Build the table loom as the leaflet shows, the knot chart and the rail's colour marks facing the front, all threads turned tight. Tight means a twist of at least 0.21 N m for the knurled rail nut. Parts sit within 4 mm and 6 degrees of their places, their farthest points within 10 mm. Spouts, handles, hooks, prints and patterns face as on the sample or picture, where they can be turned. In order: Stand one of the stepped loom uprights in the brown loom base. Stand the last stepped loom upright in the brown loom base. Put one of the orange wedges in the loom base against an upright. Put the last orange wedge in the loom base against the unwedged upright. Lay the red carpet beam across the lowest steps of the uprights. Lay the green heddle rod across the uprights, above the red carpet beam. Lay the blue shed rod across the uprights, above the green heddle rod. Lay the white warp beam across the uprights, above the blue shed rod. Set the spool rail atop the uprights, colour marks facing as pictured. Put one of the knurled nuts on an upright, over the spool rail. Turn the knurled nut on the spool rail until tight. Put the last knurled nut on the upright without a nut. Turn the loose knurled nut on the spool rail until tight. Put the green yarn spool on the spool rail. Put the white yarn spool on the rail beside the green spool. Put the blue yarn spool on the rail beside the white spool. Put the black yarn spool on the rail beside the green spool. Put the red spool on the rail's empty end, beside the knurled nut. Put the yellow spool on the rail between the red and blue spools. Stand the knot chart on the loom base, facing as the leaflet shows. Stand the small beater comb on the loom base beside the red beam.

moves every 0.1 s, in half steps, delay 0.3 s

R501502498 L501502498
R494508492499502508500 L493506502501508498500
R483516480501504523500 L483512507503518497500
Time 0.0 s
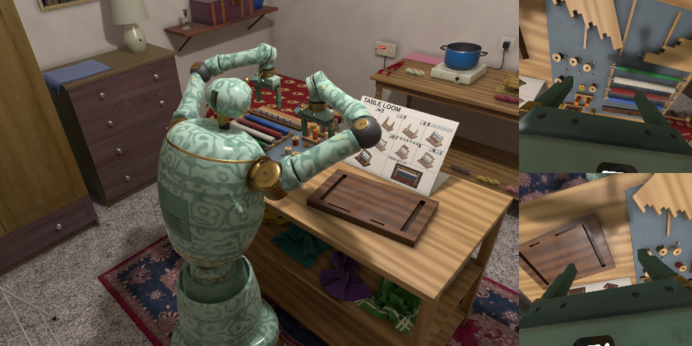C535 R543688573500600499430501572110e570647507 L499682651501600500431501572110e430647658

R476524469500504534500 L476518509504528495500
R476526463501506536500 L477520507504536493500
R477524461501508538500 L477520505504540493500
R480524458499510537500 L477520505504540493500
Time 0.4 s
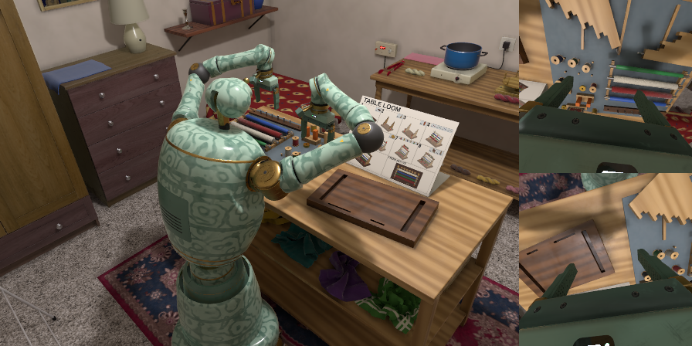C535 R542689571493600500432496573110e571650505 L498683651502600501435501576110e428648659

R483524453498512539500 L478520504504538493500
R485526449497512537500 L479522502502538492486
R488526446495514536500 L481522500502540492500
R490528444493516536500 L481522500501540492500
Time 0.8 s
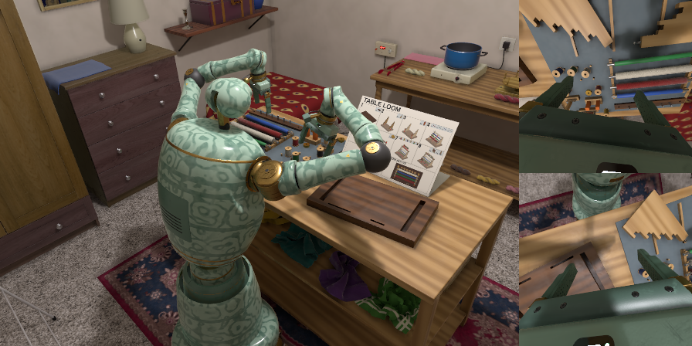C535 R537695562464593501441476577110e575661495 L492687653509600503461501592110e421655663

R491530441492518533500 L482524498501538492500
R491532436490520531500 L482524496501538492500
R490534432488522530500 L483526493499538491500
R490538432485522529500 L484526491499538491500
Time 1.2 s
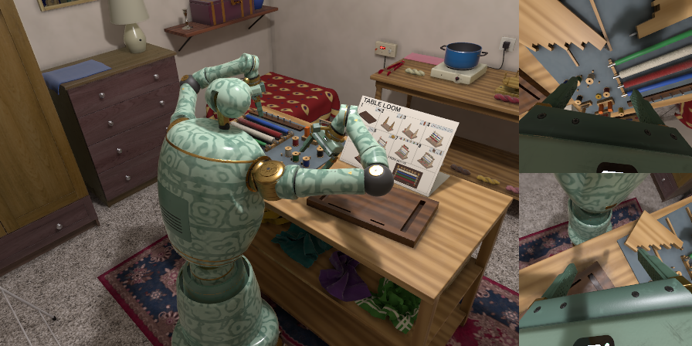C535 R534700551441581504458465584110e574671481 L488691654516599501489500599096e414663666

R489542429481522526500 L487528489499540491500
R487544427480524523500 L487528489499540491500
R486546424478524522500 L488528486497538491500
R484548424477522520500 L490526484497538491500
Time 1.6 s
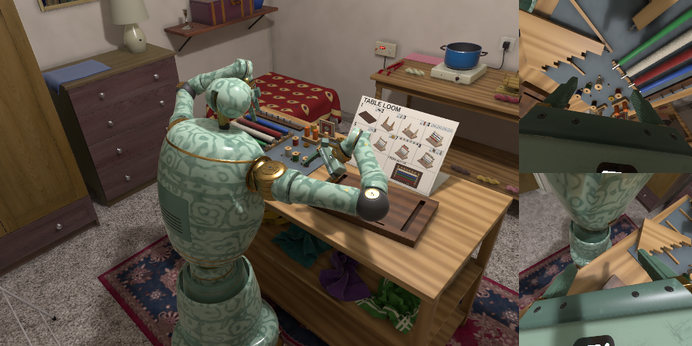C535 R532707537426567508479466592110e567679463 L484696652522598496517500599096e408671667

R482552423473522519500 L492528485496538492500
R482554419471522518500e433508441 L493528483494540492500
R481556414472520516500 L494528479494540492500e498528499
R478556409470516516500 L496526478494538492500
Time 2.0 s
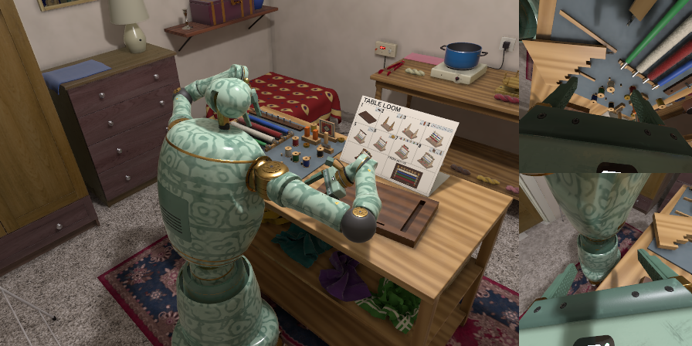C535 R528716521418556512500479598110e555683447 L482701650526596488544500590096e403678667

R477558407468514515500 L498528479494538494500
R478558405468512515500 L498526479494538494500
R476556402468508515500 L499526477494538494500
R475554400468504515500 L499526477494538494500
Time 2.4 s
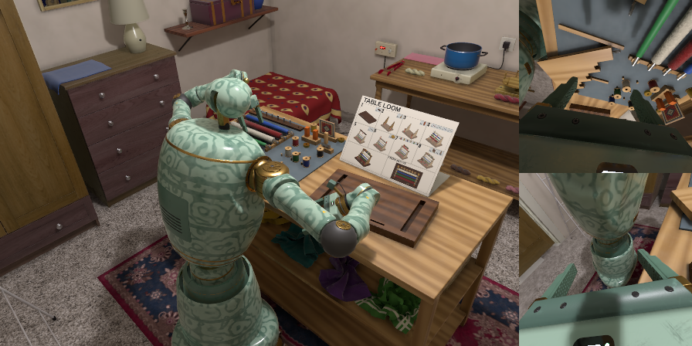C535 R523727503413548514516502599110e540683436 L481707646526594477567500574096e402684667

R475554400468502515500 L501526477491538495500
R473554399468498515500e496480501 L502524475491540495500
R474552397467496517500e505486504 L502524475493540496500
R474550397467494519500e520494510 L501524477492538498500
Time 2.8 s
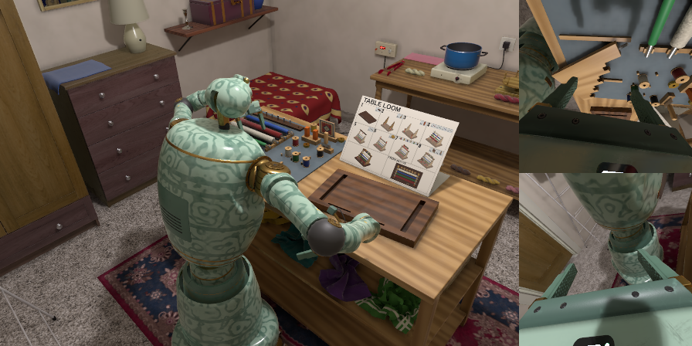C535 R518738483409540510521525594110e531677431 L481712641521592466585499552096e402689667

R471550399467490519500e533502517 L503524478492538498500
R472550403469486519500 L503526478490538499500
R472550409471486520500e555516530 L503524478490538499500
R471550413471484520500e568528543 L503524478492538499500
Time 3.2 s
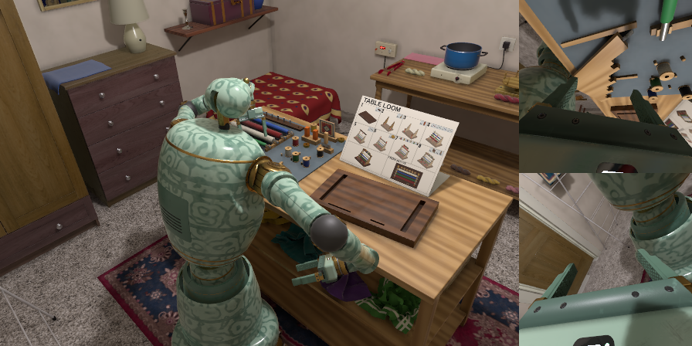C535 R511747462404528500515549586110e533675432 L481716636512589455597500526096e407694667

R470552421471484520500e572544552 L503526478492538499500
R469552433473484519500 L504528482492538499500
R467552444478484516500 L502526486492534499500
R465552451481484515500e523572534 L502524488494526500500
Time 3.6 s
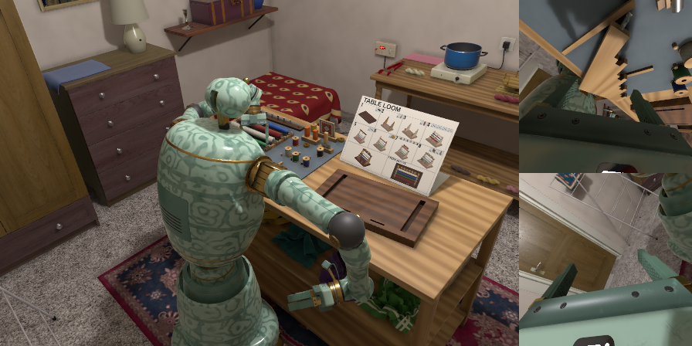C535 R505756443402511487498567574110e545679439 L482721632499586448600500498096e413698666

R460552460483486514500e508574528 L501520492497514501500
R453550468483488514500e497574522 L499512497499506502500
R451548476484490512500
R448548479484490512500
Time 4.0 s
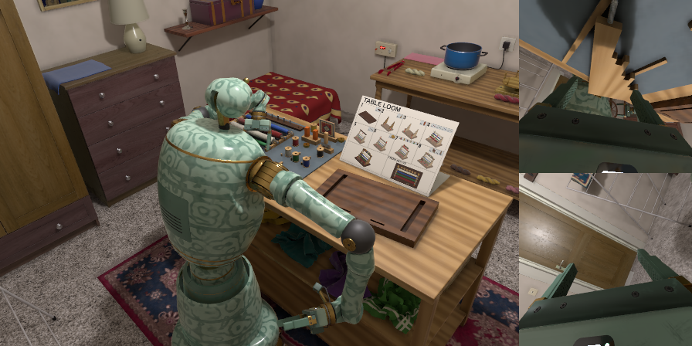C535 R497765432403495476482577561110e556696450 L482726629487583445597499476096e420701666

R446546485486492510500
R442544490489494509500
R436540497489494509500 L501502498
R433538500489494509500
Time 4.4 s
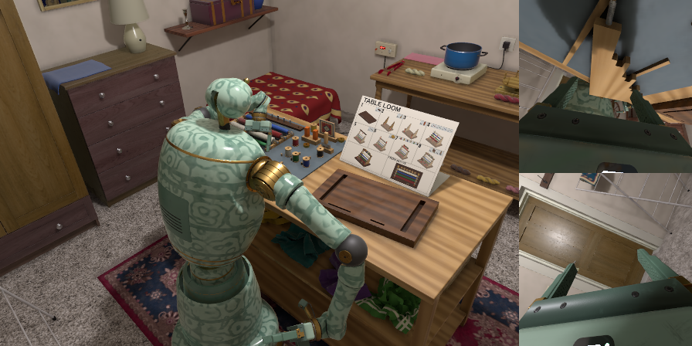C535 R487775427406483471470581550110e554714456 L482727629486582445597500474096e421702666

R429536505489496507500
R426534508489498507500
R421528511489500507500
R422524513489500507500
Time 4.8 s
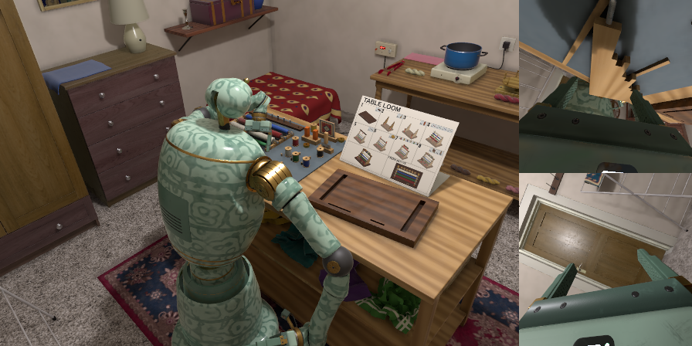C535 R474782426409474469462583541110e545730460 L482727629486583445597500475096e421702666

R422520515490500505500
R421518519490502505500
R423512520490502505500
R429508519490502505500
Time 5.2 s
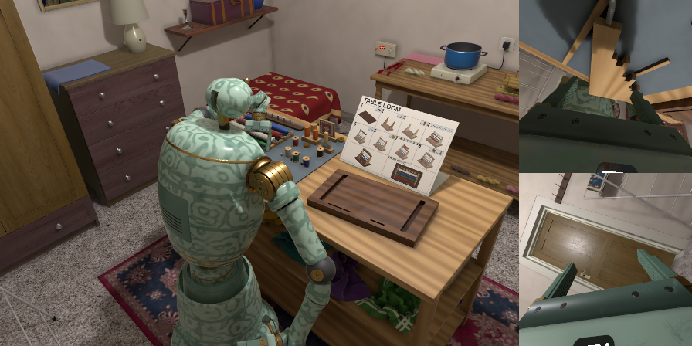C535 R457787429411466471457584534110e533741464 L482727629486583445597500475096e421702666

R445506514492502504500
R463506509495502503500
R482506505
hold
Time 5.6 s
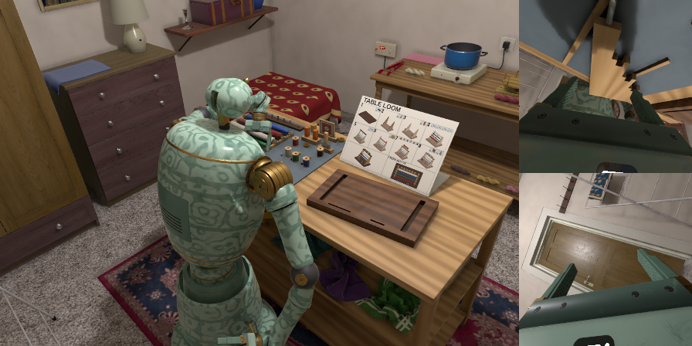C535 R442788434412460475454584528110e521748466 L482727629486583445597500475096e421702666

hold
hold
hold
hold
R501508496
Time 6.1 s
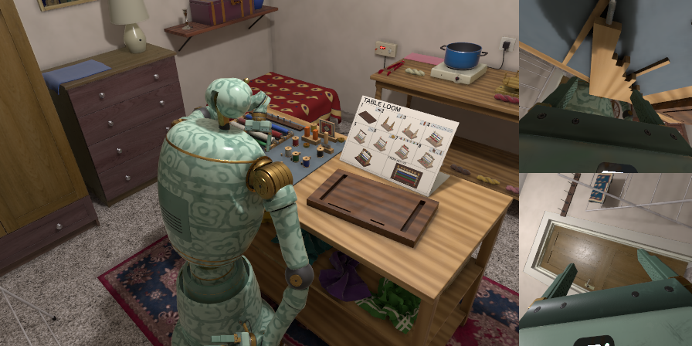C535 R438788435412459476454584528110e517750466 L482727629486583445597500475096e421702666

R501512496 L500504500
R499510496
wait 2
L501504498
L501518498
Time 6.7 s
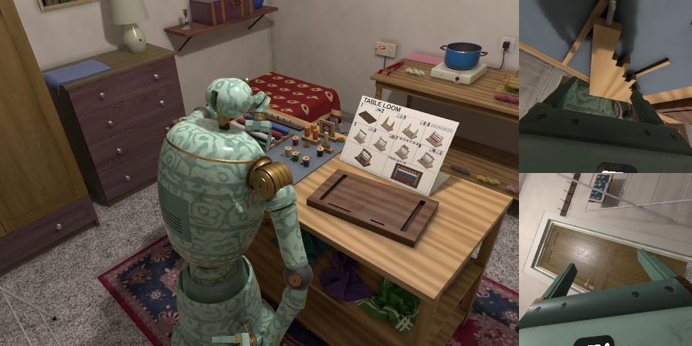C535 R438789435412459476454584528110e516750467 L482727629486583445597500475096e421702666

L501534498
L501546498
L501548498
L501544498
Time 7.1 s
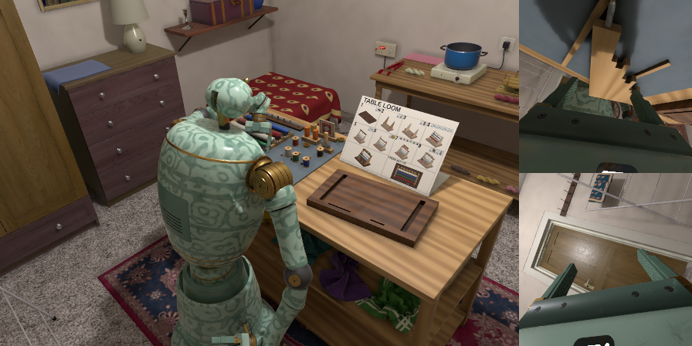C535 R438789434412459476454584528110e516750467 L482729629486582445597500474096e421702665

L500538500
L500528500
L500520500
L500512500
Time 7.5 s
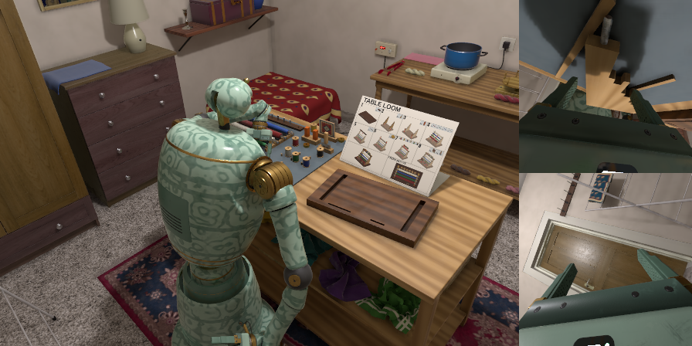C535 R438789435412459476454584528110e516750467 L482738629486582445597500474096e420708664

L501508498
hold
hold
L500502500500500500460
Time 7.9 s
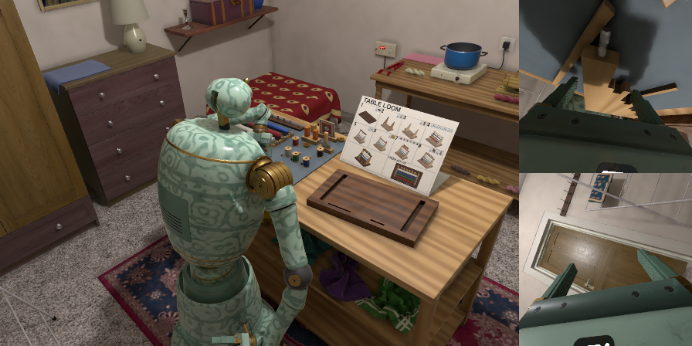C535 R438789435412459476454584528110e516750467 L482741629486582445597500475096e420711663

L500502500500500500460
L500502500500500500460
L500502500501500498490
L500502500501500498490
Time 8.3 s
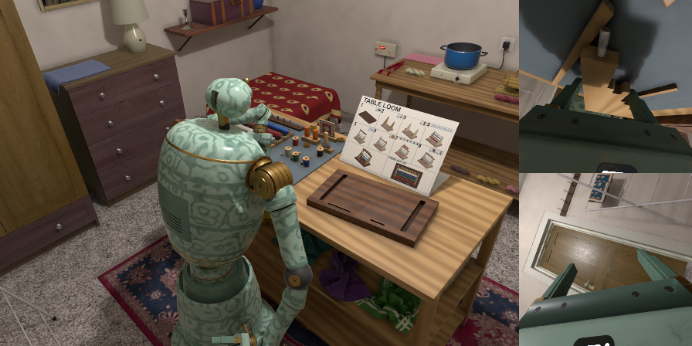C535 R438789434412459476454584528110e516750467 L482742629486582445597500475071e420711663

L500502500500500500490
hold
hold
hold
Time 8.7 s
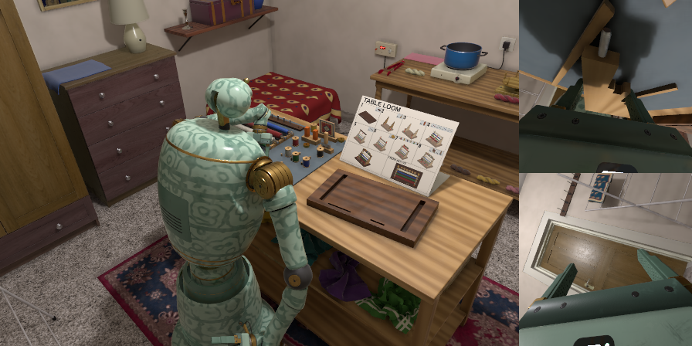C535 R438789434412459476454584528110e516750467 L482742629486583445597499475072e419711663

hold
L499484497512500495500
L498466493523500493500
L497450489532500491500
L498444487534500492500
L496442486535500490500
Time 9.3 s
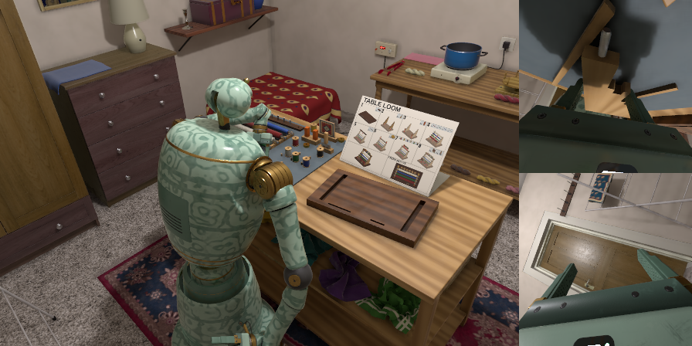C535 R438789435412459476454584528110e516750467 L482741629487584448597500475072e419710663

L495442484535500490500
L495442484534500492500
L497442484532500491500
L498442487530502493500
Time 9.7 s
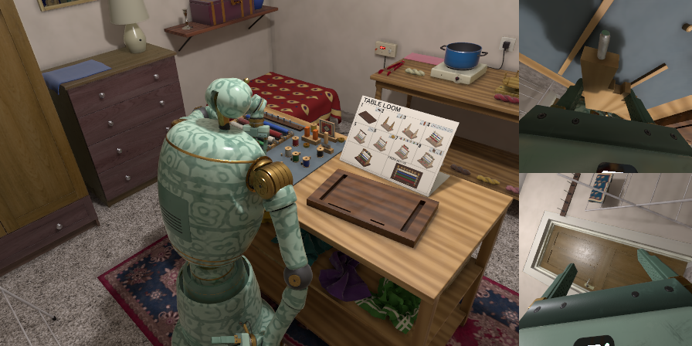C535 R438789435412459476454584528110e516750467 L482731627492595469597500475072e421700666

L497444491527502494500
L499442496525500493500
L501442503523500493500
L501456503516500495500e502424488
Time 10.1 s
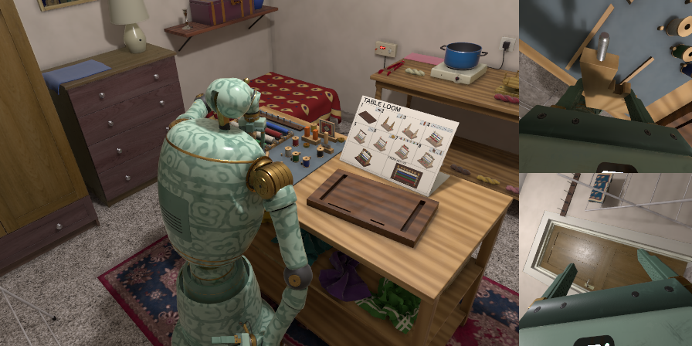C535 R438789435412459476454584528110e516750467 L481717624500600497597500475072e426685667

L501472503509500497500e497446491
L502486501505500497500e495466494
L502496501501500498500
hold
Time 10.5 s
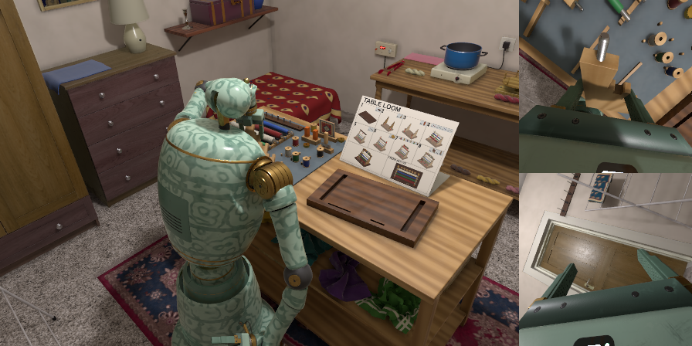C535 R438789435412459476454584528110e515750467 L480706623504599514597500474072e429669666

L501500498
hold
B500500495
B499500486
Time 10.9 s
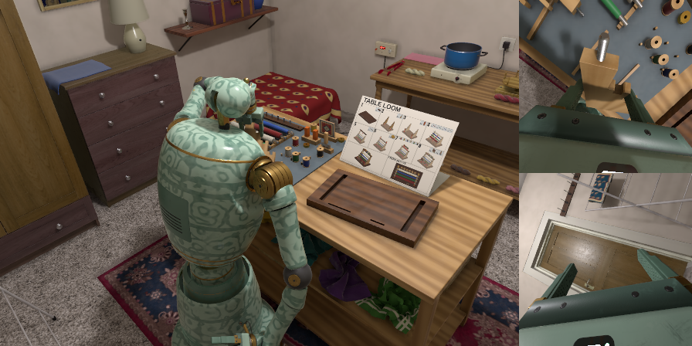C535 R438789434412459476454584528110e515750467 L481704624505599516597499474072e429666665

B499500475
B499500466
B498501457
B497501448
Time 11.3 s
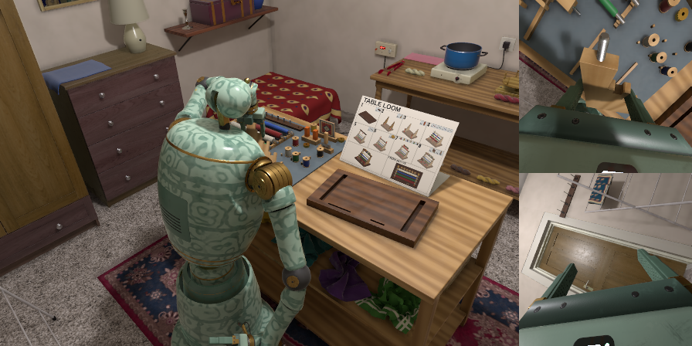C535 R436789434411459478454584529110e514750465 L483704622505599516596499472072e431666665

B497501439
B497501432
B497501427
L498500499 B497501422
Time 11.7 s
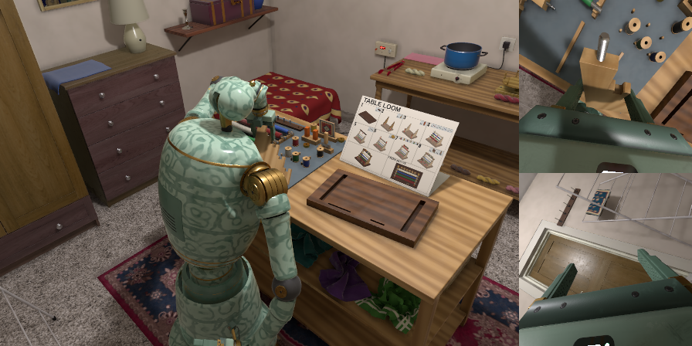C535 R423789435409459490459584535110e506750456 L495704615507599515591499459072e448666664

B497501419
B497501417
B497501416
B496501417
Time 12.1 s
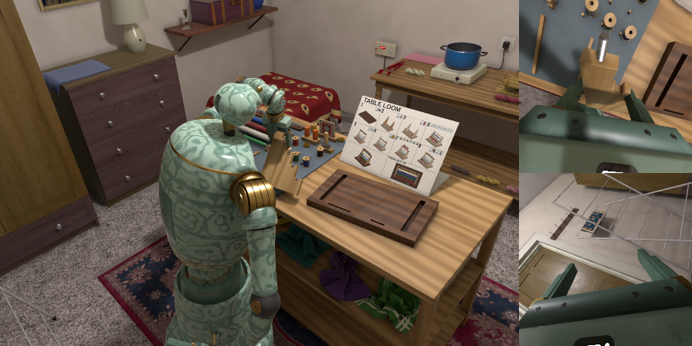C535 R403789439409459510467584543110e489750442 L512704599511599513580499441072e475666658

B496501419
B497501422
B497501426
R500506500499500502500 L500502500497500501500 B497501432
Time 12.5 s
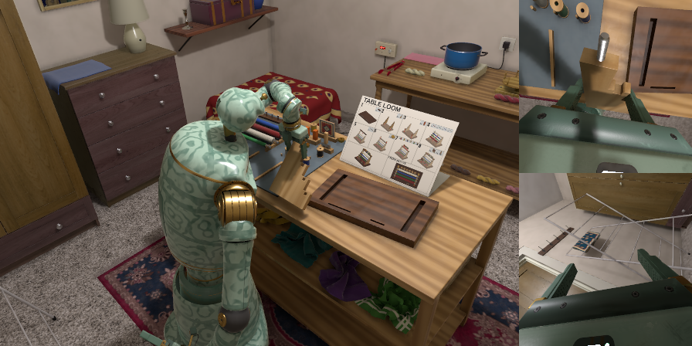C535 R382789448414459532478584549110e466750431 L526704578513599511564500423072e505666644

R498506499 L498500499 B497500439
B498500447
B498501455
B498501464
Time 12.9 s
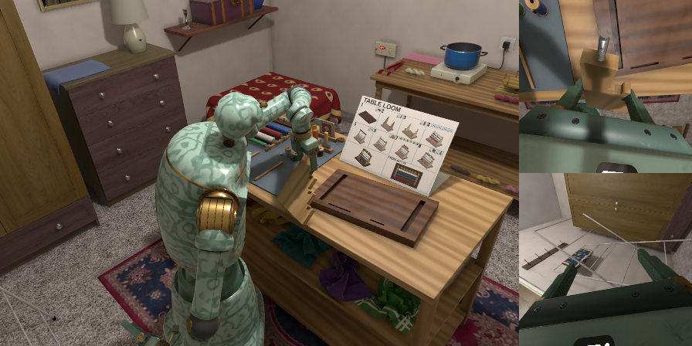C535 R368789459422459547487584552110e444750426 L533704559515599508548500412072e528666625

B499500474
B500500485
hold
hold
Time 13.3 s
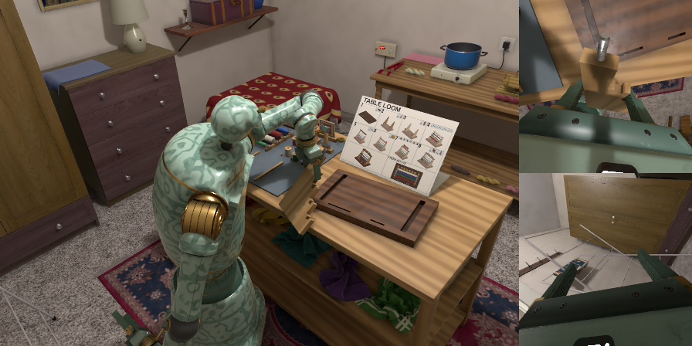C535 R358789470430459558495584554110e429750426 L536704544516599505535499406072e540666611

hold
hold
hold
L521484500501506498500e491472501
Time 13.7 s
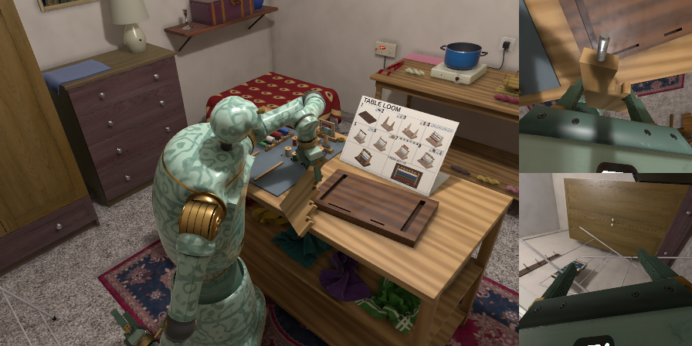C535 R357789471431459559496584554110e427750426 L537704542516599505533499406072e542666609

L547468498502512492500e489462503
L570454497502520486500e486458504
L585450496502526480500e490468499
L594450496501528477500e494482500
L599454493501530477500e501498498
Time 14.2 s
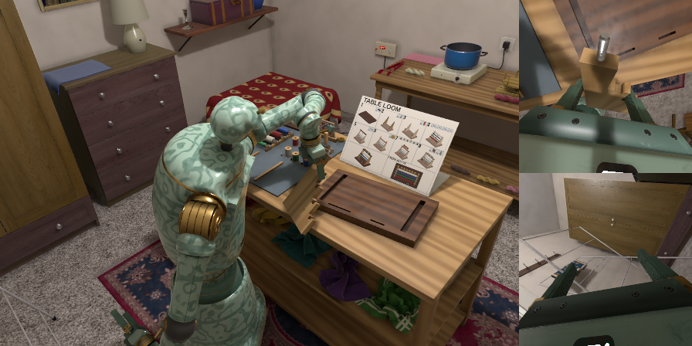C535 R357789471431459559496584554110e427750426 L541701542518598506529500404072e541663609

L599458493501530477500e508516494
L601462492499530477500
L602466490498532479500
L604470491496532478500
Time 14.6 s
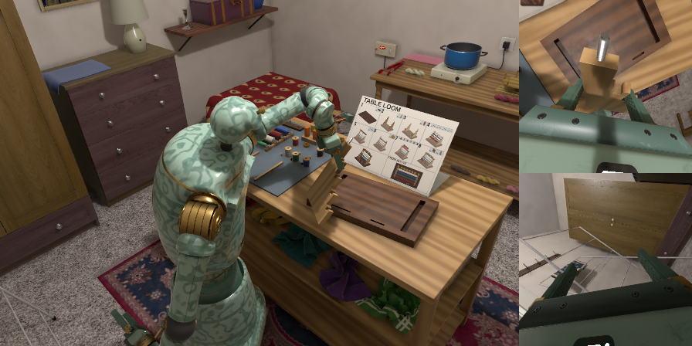C535 R357789471431459559496584554110e427750426 L560690541533594503510500400072e540661609

L604476491495530475500
L604482491495530477500
L604488489495530477500e519578452
L606494489492530479500e515576446
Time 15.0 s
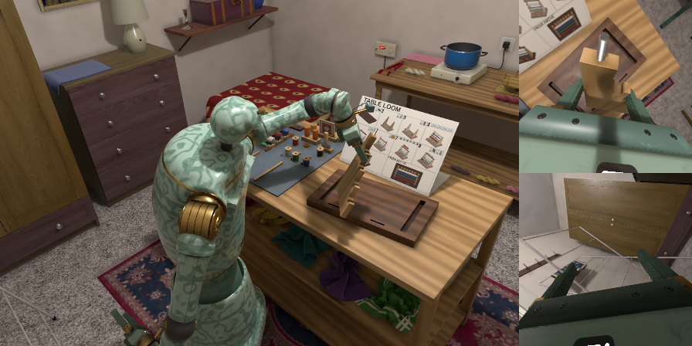C535 R357789471431459559496584554110e427750426 L582683540547588494487500401072e544670605

L604504491490530478500e507566450
L601510492490530478500e503548459
L597520491490528480500e501536469
R498506499 L589526490489528482500
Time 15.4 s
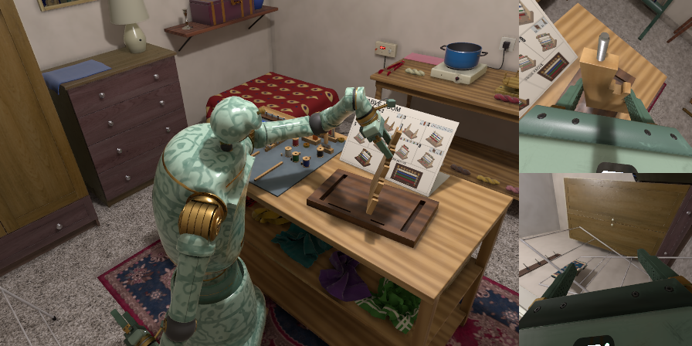C535 R357789471431459559496584554110e427750426 L604680538558579480467501406072e548687596

L574532492488524484500
L554532494490520486500
L535532496493514489500
L518526497
